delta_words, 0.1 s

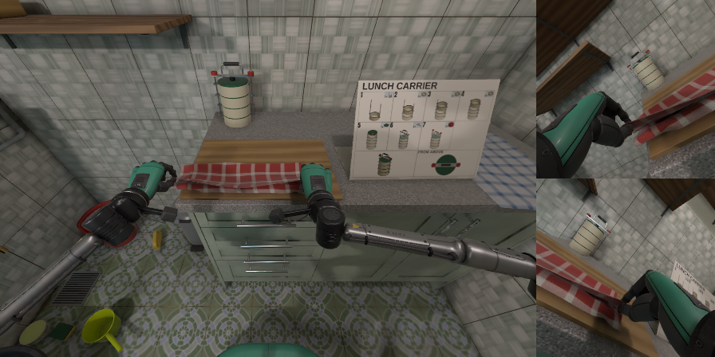R 103 402 412, 0 74 67, 1 -67 74, 0, tips 15 40 125, 16 53 126, 6 45 63, -10 43 56, -22 42 51. L -282 396 414, 3 74 67, 0 67 -74, 0, tips 17 -42 122, 19 -54 124, 6 -45 63, -10 -43 56, -22 -42 51. Base. Head 0 40. Camera 1363, 0 69 72, 100 0 0

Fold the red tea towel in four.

R down 2 near 2 tipaway 0t503524490i505476489m500499500r500500500l501499501 L down 2 near 1 tipaway 0t500487495i501514494m500501501r500500500l501501501 B500500500 E500500
